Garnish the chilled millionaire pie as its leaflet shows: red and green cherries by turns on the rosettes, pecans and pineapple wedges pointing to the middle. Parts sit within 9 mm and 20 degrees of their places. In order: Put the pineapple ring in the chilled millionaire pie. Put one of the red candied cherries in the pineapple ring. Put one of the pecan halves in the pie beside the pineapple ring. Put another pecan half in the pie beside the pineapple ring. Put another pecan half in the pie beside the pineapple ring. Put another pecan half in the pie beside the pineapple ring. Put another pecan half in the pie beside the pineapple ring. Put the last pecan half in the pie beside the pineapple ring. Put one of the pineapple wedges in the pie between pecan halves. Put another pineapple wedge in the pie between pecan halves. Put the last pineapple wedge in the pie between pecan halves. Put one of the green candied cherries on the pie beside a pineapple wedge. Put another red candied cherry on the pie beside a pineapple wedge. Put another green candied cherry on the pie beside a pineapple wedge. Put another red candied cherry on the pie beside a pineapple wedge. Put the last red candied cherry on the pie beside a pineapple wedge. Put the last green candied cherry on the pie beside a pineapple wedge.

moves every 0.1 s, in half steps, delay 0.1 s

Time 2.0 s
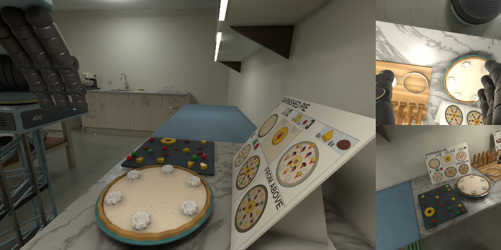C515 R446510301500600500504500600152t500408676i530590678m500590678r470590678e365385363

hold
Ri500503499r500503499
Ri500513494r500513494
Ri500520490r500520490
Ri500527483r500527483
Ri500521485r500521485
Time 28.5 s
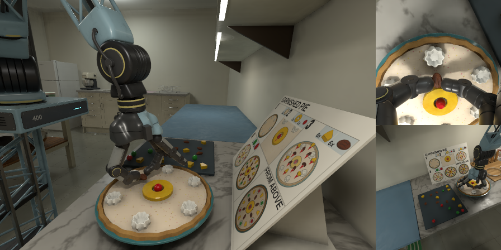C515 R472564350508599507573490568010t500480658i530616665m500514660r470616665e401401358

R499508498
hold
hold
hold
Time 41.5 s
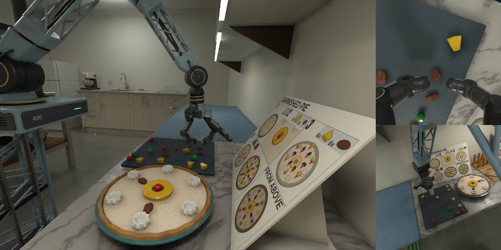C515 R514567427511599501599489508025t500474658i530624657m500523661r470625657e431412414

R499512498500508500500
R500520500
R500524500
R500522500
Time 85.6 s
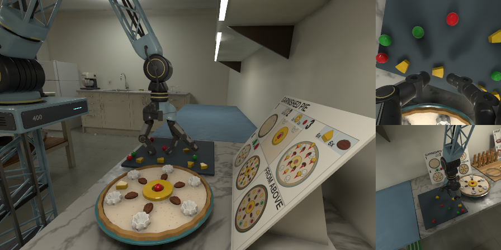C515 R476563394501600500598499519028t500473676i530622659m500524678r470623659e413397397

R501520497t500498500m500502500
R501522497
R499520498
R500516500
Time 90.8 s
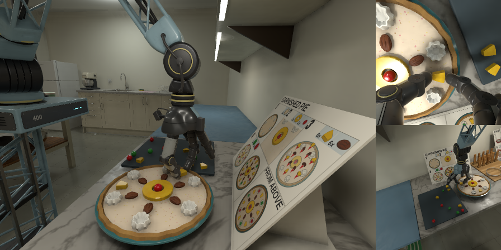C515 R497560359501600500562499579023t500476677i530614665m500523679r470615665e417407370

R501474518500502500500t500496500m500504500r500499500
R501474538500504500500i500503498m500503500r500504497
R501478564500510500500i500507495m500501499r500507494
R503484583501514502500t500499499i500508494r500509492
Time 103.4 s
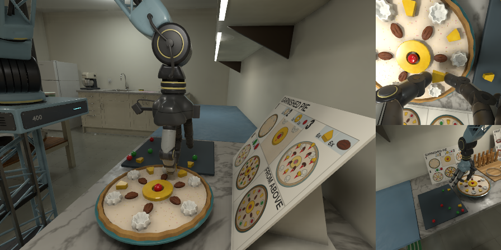C515 R488553349500600501521499598020t500477676i530620662m500521679r470614666e405403360

R443502422498538501500
R444504426498536501500
R446510429500534500500
R450514432500532500500
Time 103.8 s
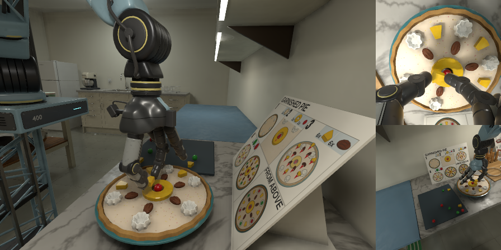C515 R476554333500600501547499588020t500477676i530620662m500521679r470614666e399401357

R461516446498526501500
R473514465498516501500
R487510482500508500500
R496504493500502500500
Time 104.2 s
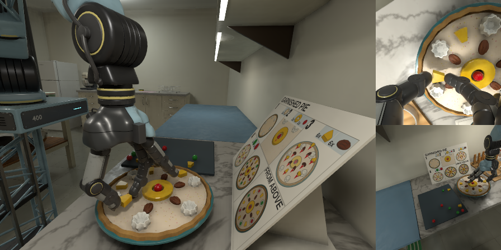C515 R469557323500600500561499579020t500477676i530620662m500521679r470614666e398402354

hold
hold
R501510502
R502518503
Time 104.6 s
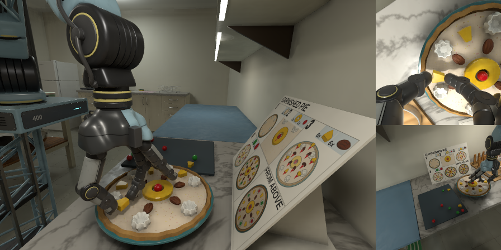C515 R469557322500600500561499579020t500477676i530620662m500521679r470614666e399402353

R502520503
R501514502
hold
hold
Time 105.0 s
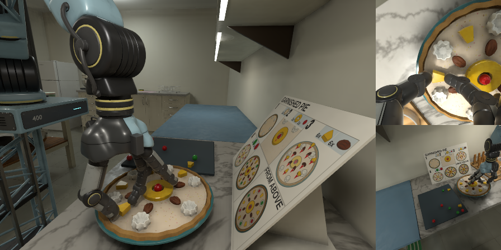C515 R469561323500600500561499579020t500477676i530620662m500521679r470614666e400404353

hold
Rt500502499i500499500m500497499r500504497
R500498500t500501500i500499500m500499500r500502499
Rt500499500i500501499m500501500r500501500
R500496500i500502499r500499501
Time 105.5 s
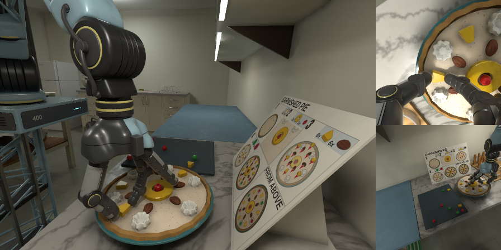C515 R469561323500600500561499579021t500476676i530618662m500521679r470615665e400403353

R500490500t500499500m500501500
R502480503500502500500t500498500m500501500
R508472518500508500500t500497500m500503500
R518470536500514500500t500497500i500501499m500503500r500503498
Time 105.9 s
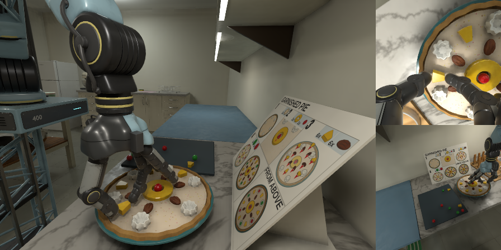C515 R469558323500600500562499578024t500475677i530620661m500522679r470614666e399402355

R530478557500524500500i500503498m500502499r500507495
R539486570500532500500t500499499i500504497r500507494
R543490577500534500500t500500499r500507494
R542494579500536500500i500503497r500505495
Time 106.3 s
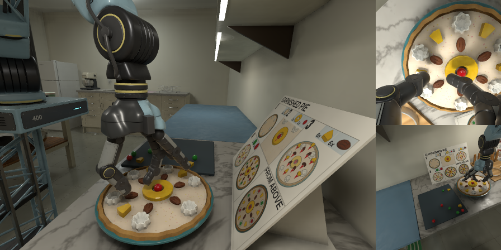C515 R476554336501600500576499565029t500473676i530623659m500525678r470620661e403399365

R541498578500536500500r500503497
R544500578500536500500i500503497r500502498
R542502579500536500500
R542504579500536500500
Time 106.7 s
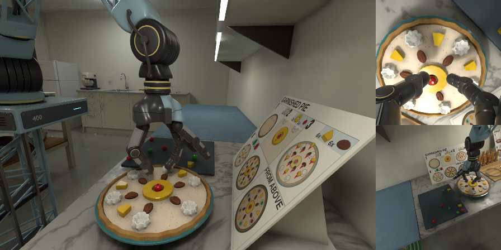C515 R485553352501600500591499542028t500473676i530622660m500525678r470624657e410399376

R541508578500536500500i500504496
R543510577500536500500
R541514578500536500500
R540518576499534498500i500504496
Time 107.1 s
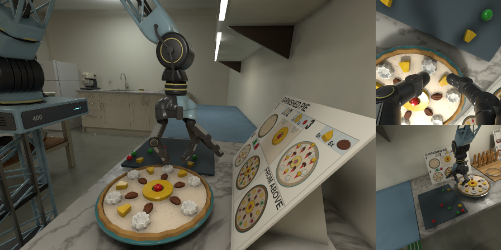C515 R495556371500600500599500513028t500473676i530622660m500525678r470624657e417402386

R538524572501534497500
R535526563502530499500
R526528547500522500500
R518524531500514500500
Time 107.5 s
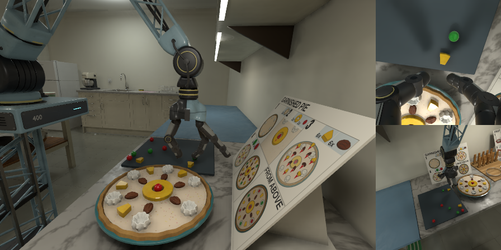C515 R503561384500600500600500491028t500473676i530622660m500525678r470624657e425407395

R507514517499508498500
hold
hold
hold
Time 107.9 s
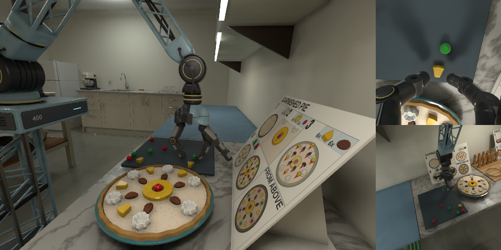C515 R504563387501600499599499487028t500473676i530622660m500525678r470624657e426408397

R500516500
R500528500500502500500
R500530500
R500522500
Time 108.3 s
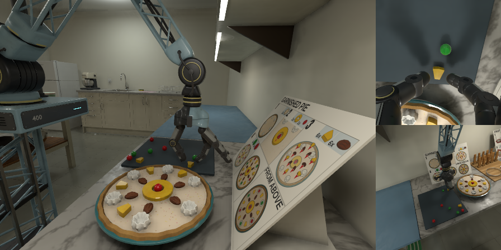C515 R504567387501600499599499486028t500473676i530622660m500525678r470624657e429410397

R500512500
hold
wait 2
Rt500503500i500503497m500497500
Rt500504500m500495500
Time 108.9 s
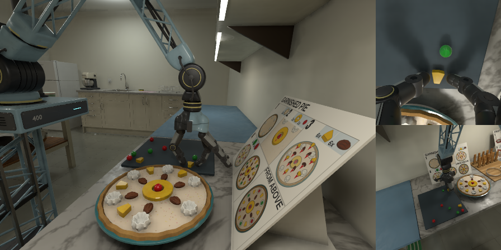C515 R504569387501600499599499486028t500473676i530622660m500524678r470624657e430411397

Rt500504500
Rt500504500m500495500
Rt500504500m500495500
Rt500504500m500495500
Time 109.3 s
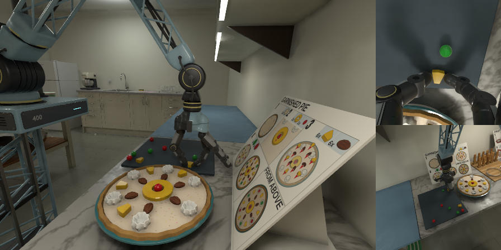C515 R504569387501600499599499486016t500478676i530621660m500518678r470624657e430411397

Rt500504500m500495500
Rt500501500i500503497m500497499r500499501
R500496500t500501499i500501499r500495504
R500486500i500499500r500494505
R499472498500504500500t500503499m500496499r500494505
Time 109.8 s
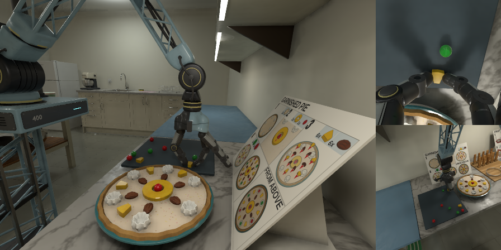C515 R504568387501600499599499486015t500478676i530620662m500517678r470622659e429410397

R501462493500512500500i500501499r500495504
R501460486500522500500
R500462479500532500500
R501466474500536500500
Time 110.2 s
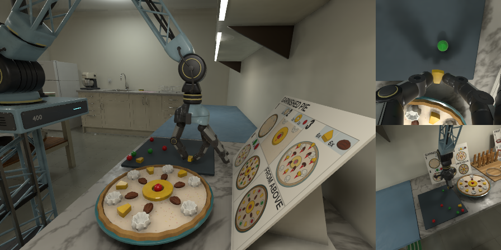C515 R504561384501600499597499475015t500479676i530616665m500517678r470616664e425406398

R502472471500536500500i500503497r500498501
R502476467500536500500
R500478463500536500500
R501482461500536500500
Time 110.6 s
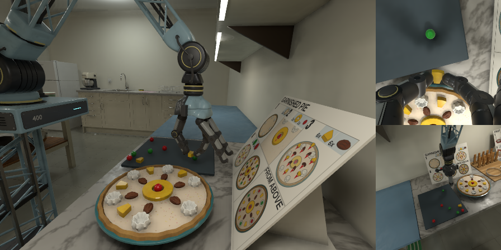C515 R504555378501600499586499450015t500479676i530614666m500517678r470614665e423404399

R503486461500536500500
R503488460500536500500
R502490458500536500500
R501492456500534500500
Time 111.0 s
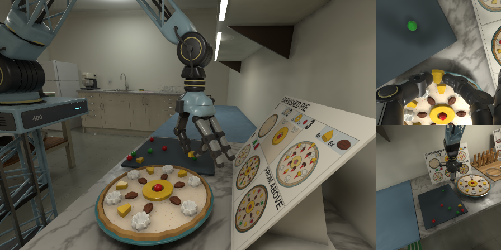C515 R505552369501600499570499428015t500479676i530613667m500517678r470614665e423405398

R502494458500536500500
R502496458498536501500
R503498460498536501500
R503500460500536500500
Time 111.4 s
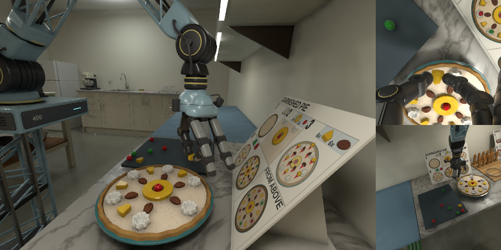C515 R505551360500600499548499413015t500479676i530613667m500517678r470614665e425406397

R501502456500536500500
R501502456499536498500
R502504458499536498500
R503506460500536500500
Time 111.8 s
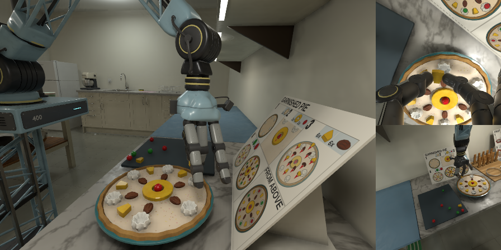C515 R505551350500600499520499402015t500479676i530613667m500517678r470614665e427409396

R502510458500534500500
R504514461500534500500
R502516462497536499500
R502520467499534498500
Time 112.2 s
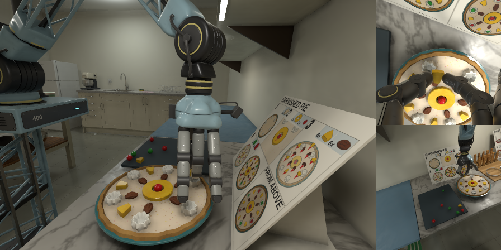C515 R506553343500600499497499400015t500479676i530613667m500517678r470614665e431413394

R500524472500528500500
R500520479500518500500
hold
R501500497
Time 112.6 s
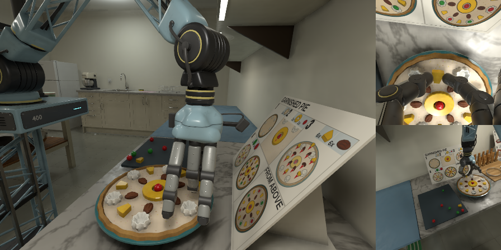C515 R506558337500600499479499402015t500479676i530613667m500517678r470614665e434416393

hold
hold
R500510500
R499518498
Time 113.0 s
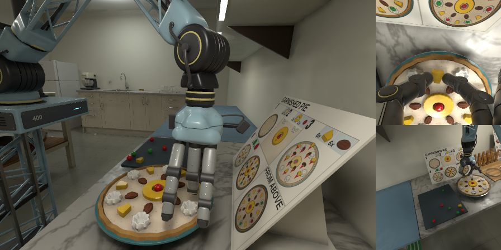C515 R506558337500600499480499402015t500479676i530613667m500517678r470614665e434416393

R499520498
R499514498500502500500
R500508500
hold
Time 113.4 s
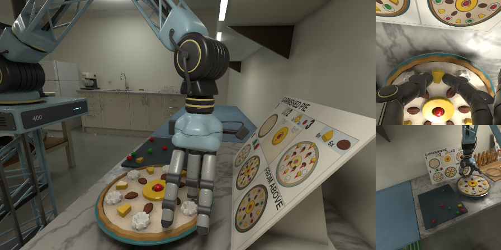C515 R506561337500600499479499402015t500479676i530613667m500517678r470614665e436418392

hold
hold
R498498501t500502500i500505496m500497499
R500496500t500501500i500502499m500499500
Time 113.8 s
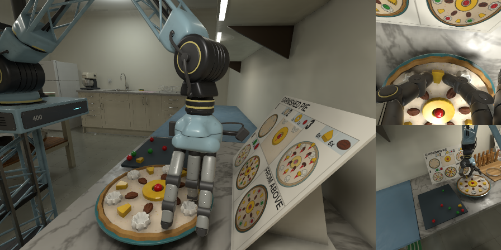C515 R506562337500600499479499402015t500479676i530613667m500517678r470614665e436418392

Rt500499500i500501500m500501500
R500498500
R500490500t500499500m500501500
R497480502t500499500m500501500
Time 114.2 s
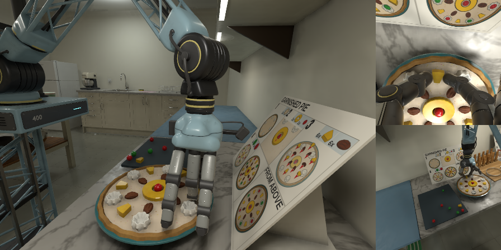C515 R506560337500600499479499402017t500477676i530613667m500518679r470614665e435417392

R486472515t500497500m500503500
R472472532500504500500i500504497m500504500r500503498
R456476552500508500500t500499500i500508494r500507495
R443482566500510500500i500506495r500508494
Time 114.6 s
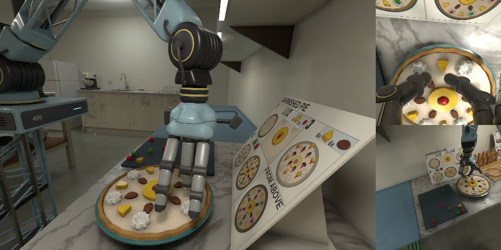C515 R501555343500600499476499403023t500475676i530616665m500522679r470617663e430411397

R435490576501510502500i500506495r500507495
R430494580501512502500i500505496
R430498583501512502500r500502498
R428500584501512502500i500505495
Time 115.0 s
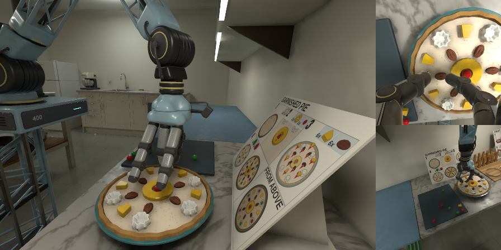C515 R486554360500600499468499405023t500475676i530621660m500522679r470624658e419401406

R427506582499512503500
R429510581499512503500
R429514581501512502500
R430518580500512500500
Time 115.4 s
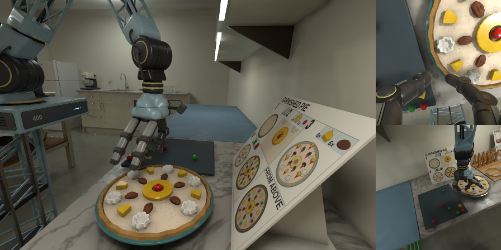C515 R471555377500600499459499409023t500475676i530624657m500522679r470624657e410395415

R439524571500512500500
R449528561501510502500
R462528542501506502500
R474522528501504502500
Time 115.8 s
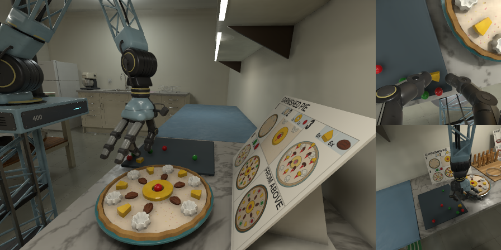C515 R460561390500600499453499412023t500475676i530625657m500522679r470624657e407393421

R487512514
hold
hold
R502500499
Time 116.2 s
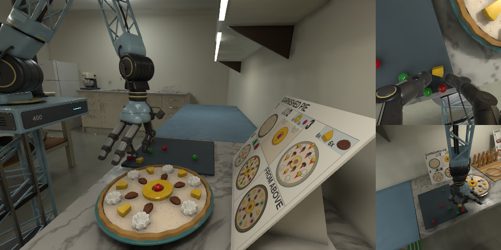C515 R458563392499600499452499412023t500475676i530625657m500522679r470624657e407394421

hold
hold
R498506501t500498500m500502500
R498514501t500495500m500505500
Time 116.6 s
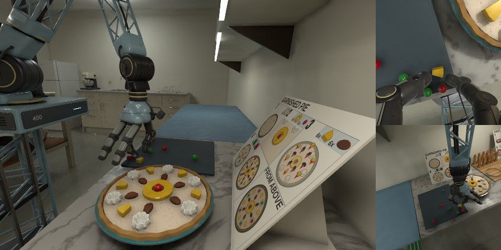C515 R458563392499600499452499412024t500475676i530625657m500523679r470624657e408394421

R500518500500498500500
R500516500m500503499
R500514500
R500512500
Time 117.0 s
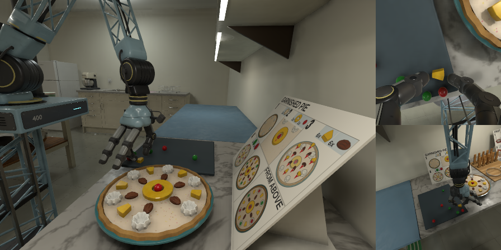C515 R458567392499600499453499412032t500471676i530625657m500527678r470624657e411396420

R500510500
R500508500
hold
R500504500
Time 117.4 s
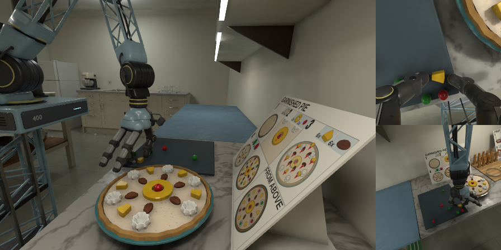C515 R458568392499600499453499412033t500471676i530625657m500527678r470624657e412397420

hold
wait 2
Rt500504499m500497500
Rt500506499m500496500
Rt500505500m500496500
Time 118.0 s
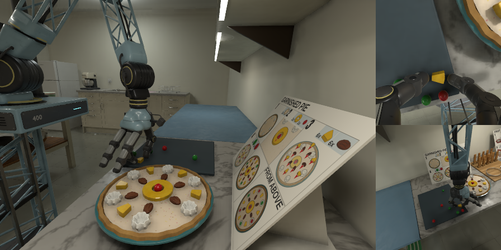C515 R458569392499600499453499412030t500472676i530625657m500526678r470624657e412397420

Rt500505500m500496500
Rt500504500m500496500
Rt500505500m500496500
Rt500501500m500499500
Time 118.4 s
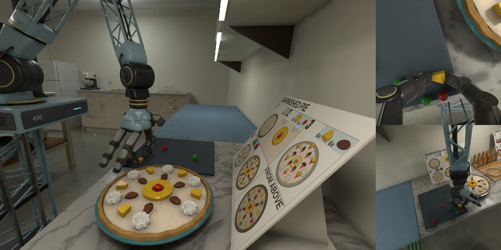C515 R458569392499600499453499412020t500478676i530625657m500522678r470624657e412397420

Rt500501499i500497503m500497499r500497503
R500494500i500496504r500495504
R500486500t500503499i500494505m500496499r500494505
R502472495500498500500i500493505r500494505
R506462483500494500500
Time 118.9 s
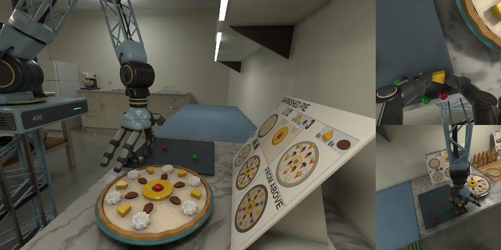C515 R458567392499600499453499412020t500478676i530619661m500521678r470619661e410395420

R518456462500486500500i500497503m500496499r500496503
R528460440500478500500
R537466422500472500500
R540472411500468500500i500501499
